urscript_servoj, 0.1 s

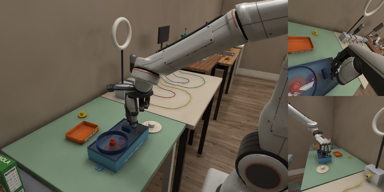R joints 4 -8 131 -56 44 66, 517 -112 84, 0 0 -100, 64 -77 0, 25, tips 21 39 176, 34 85 178, 9 85 178, -14 57 94, -30 56 85. Torso joints 394. Camera 167 475 527, 41 -80 -43, -88 -47 4
servoj([0.0698, -0.1314, 2.2858, -0.9744, 0.7705, 1.1489])
rq_move(209)
set_thumb([0.021, 0.039, 0.176])
set_index([0.034, 0.085, 0.178])
set_middle([0.009, 0.085, 0.178])
set_ring([-0.014, 0.057, 0.094])
set_little([-0.030, 0.056, 0.085])
set_torso([0.394])

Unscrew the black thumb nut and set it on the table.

servoj([0.0729, -0.1294, 2.2807, -0.9616, 0.7729, 1.1342])
rq_move(243)
set_thumb([0.022, 0.052, 0.173])
set_index([0.033, 0.081, 0.176])
set_middle([0.009, 0.081, 0.175])
set_ring([-0.014, 0.057, 0.090])
set_little([-0.029, 0.056, 0.081])
